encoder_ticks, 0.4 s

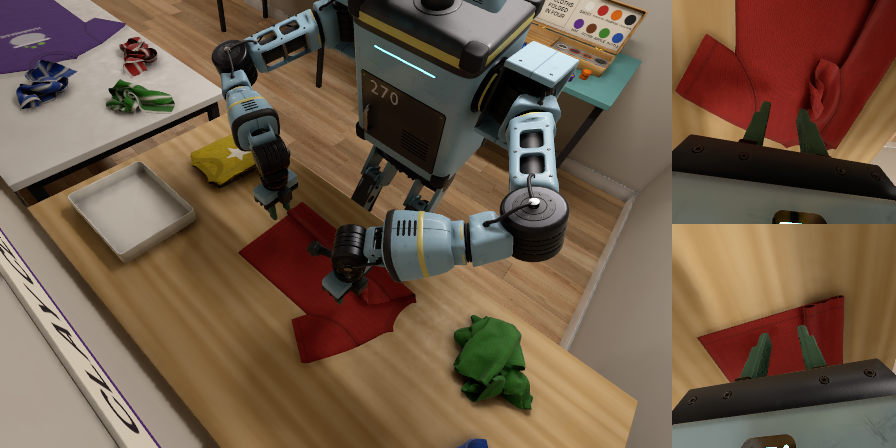R joints 86 28 -93 99 -104 82 -19, 418 -105 72, -10 0 -100, -99 -1 10, 36. L joints 104 34 -114 91 93 -68 -35, 476 197 81, -10 -1 -99, -99 0 10, 35. Torso joints 482. Base. Camera 835 406 844, -50 -38 -78, -69 72 10
3029,2370,988,3172,868,2985,1832,36,3226,2438,754,3081,3106,1276,1655,35,482,0,0,2048

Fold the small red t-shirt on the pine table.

3044,2367,986,3169,823,2971,1840,36,3242,2439,755,3080,3067,1302,1669,35,482,0,0,2048
